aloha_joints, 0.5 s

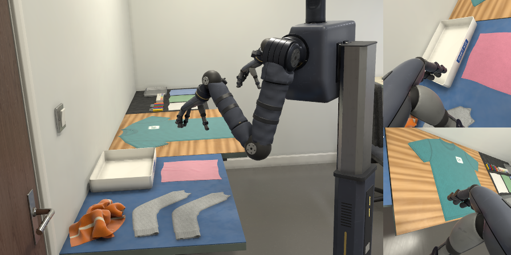R joints 43 63 -39 117 -129 77 -137, 529 -307 333, 0 0 -100, 100 0 0, 96, tips 15 -12 123, 21 106 124, 4 106 125, -13 107 122, -28 104 102. L joints 9 8 -2 131 6 -103 7, 458 221 267, 0 0 -100, -100 0 0, 96, tips 15 12 123, 21 -106 124, 4 -106 125, -13 -107 122, -28 -104 102. Torso joints 860. Base. Camera -667 1626 748, 61 -75 -26, -78 -62 -6
[0.152, 0.141, -0.031, 2.295, 0.112, -1.792, 0.119, 1.00, 0.015, 0.012, 0.123, 0.021, -0.106, 0.124, 0.004, -0.106, 0.125, -0.013, -0.107, 0.122, -0.028, -0.104, 0.102, 0.756, 1.099, -0.686, 2.045, -2.256, 1.352, -2.396, 1.00, 0.015, -0.012, 0.123, 0.021, 0.106, 0.124, 0.004, 0.106, 0.125, -0.013, 0.107, 0.122, -0.028, 0.104, 0.102, 0.860, 0.000, 0.000, 0.000]

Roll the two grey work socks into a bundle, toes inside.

[0.151, 0.141, -0.031, 2.297, 0.112, -1.793, 0.120, 1.00, 0.015, 0.012, 0.123, 0.021, -0.106, 0.124, 0.004, -0.106, 0.125, -0.013, -0.107, 0.122, -0.028, -0.104, 0.102, 0.756, 1.100, -0.686, 2.048, -2.257, 1.353, -2.394, 1.00, 0.015, -0.012, 0.123, 0.021, 0.106, 0.124, 0.004, 0.106, 0.125, -0.013, 0.107, 0.122, -0.028, 0.104, 0.102, 0.860, 0.062, 0.010, 0.310]
